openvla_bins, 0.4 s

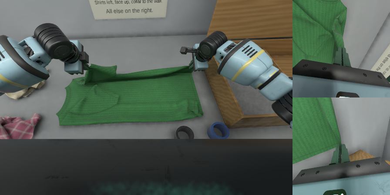R 235 -164 697, -4 14 99, -6 -99 14, 5. L -263 -132 583, -3 11 99, -6 -99 11, 2. Base. Head 0 57. Camera 580, 0 -54 -84

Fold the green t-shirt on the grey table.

128 133 127 134 128 128 16 129 146 126 135 128 128 0 128 128 128 128 128
